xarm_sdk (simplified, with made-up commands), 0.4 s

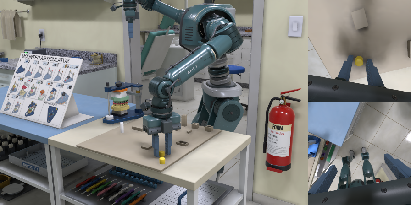R 398 -124 1191, 0 0 -100, 0 -100 0, 110. L 320 670 883, 0 0 -100, -94 -35 0, 30. Base. Camera 416 1707 1332, -7 -96 -26, -100 8 -2
right.set_servo_cartesian([397.8, -123.7, 1191.2, -180.0, 0.0, 0.0])
right.set_gripper_position(850)
left.set_servo_cartesian([319.5, 669.5, 883.4, 179.8, 0.0, -69.7])
left.set_gripper_position(235)
base.move(0.0, 0.0, 0.0)

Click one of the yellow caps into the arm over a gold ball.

right.set_servo_cartesian([397.7, -123.7, 1191.2, -180.0, 0.0, 0.0])
left.set_servo_cartesian([320.0, 669.6, 883.9, 179.9, 0.0, -69.7])
left.set_gripper_position(3)
